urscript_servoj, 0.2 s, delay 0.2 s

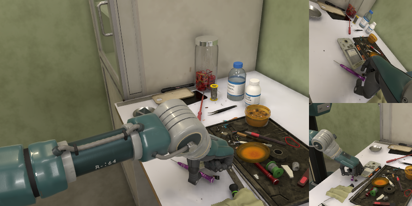R joints 56 62 -60 74 91 -51 -26, 617 -373 11, 0 0 -100, 89 47 0, 14, tips 17 26 106, 18 67 108, 6 43 74, -10 40 66, -21 39 60. Torso joints 583. Camera 398 -757 447, 26 83 -49, 94 -33 -8
servoj([0.9848, 1.0862, -1.0387, 1.2891, 1.5829, -0.8946, -0.4453])
rq_move(218)
set_thumb([0.017, 0.026, 0.106])
set_index([0.018, 0.067, 0.108])
set_middle([0.006, 0.043, 0.074])
set_ring([-0.010, 0.040, 0.066])
set_little([-0.021, 0.039, 0.060])
set_torso([0.583])

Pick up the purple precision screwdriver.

servoj([0.9647, 1.0712, -1.0394, 1.2701, 1.5824, -0.8727, -0.4597])
rq_move(217)
set_thumb([0.017, 0.027, 0.107])
set_middle([0.006, 0.044, 0.074])
set_little([-0.020, 0.039, 0.060])
